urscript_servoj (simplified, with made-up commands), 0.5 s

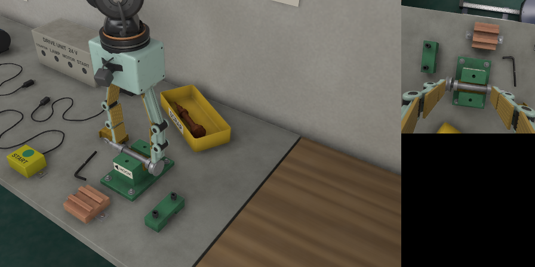R joints -41 46 101 0 33 -49, 628 522 904, 0 0 -100, -100 1 0, 101. Torso joints 164. Camera 1135 33 1482, -45 64 -62, 82 58 1
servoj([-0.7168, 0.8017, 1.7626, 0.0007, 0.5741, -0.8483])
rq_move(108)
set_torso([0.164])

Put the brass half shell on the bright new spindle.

servoj([-0.8102, 0.7576, 1.8392, -0.0002, 0.5422, -0.7542])
rq_move(138)
